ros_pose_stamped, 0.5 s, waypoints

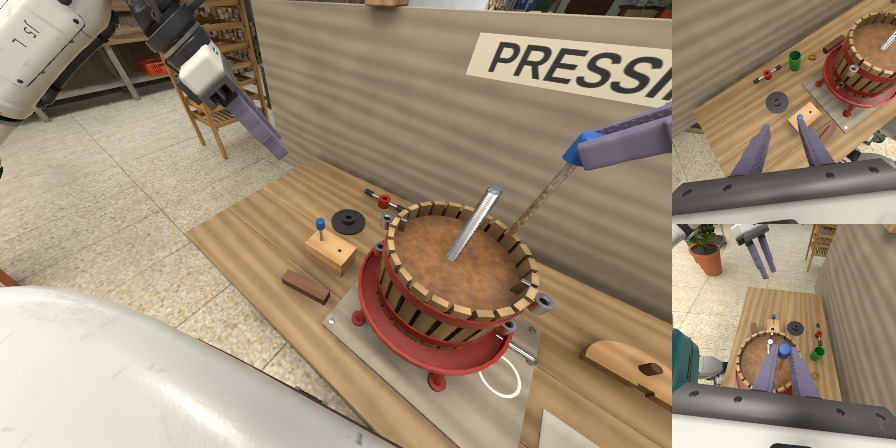R 406 -114 429, 27 65 -71, 93 -38 1, 21. L 468 292 321, 35 -35 -87, -71 -70 0, 50. Base. Camera 144 31 526, 63 27 -73, 39 -92 0
right_pose: {position: {x: 0.4055, y: -0.1136, z: 0.4292}, orientation: {x: -0.767, y: -0.518, z: -0.314, w: 0.209}}
right_gripper: {position: 0.0206}
left_pose: {position: {x: 0.4679, y: 0.2918, z: 0.3207}, orientation: {x: 0.891, y: -0.373, z: 0.239, w: 0.099}}
left_gripper: {position: 0.0496}
base: {forward: 0.0000, left: 0.0000, turn_left: 0.000}

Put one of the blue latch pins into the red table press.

right_pose: {position: {x: 0.3597, y: -0.1735, z: 0.3895}, orientation: {x: -0.747, y: -0.551, z: -0.299, w: 0.222}}
right_gripper: {position: 0.0003}
left_pose: {position: {x: 0.4677, y: 0.2919, z: 0.3207}, orientation: {x: 0.891, y: -0.373, z: 0.238, w: 0.098}}
base: {forward: -0.0001, left: 0.0000, turn_left: 0.000}
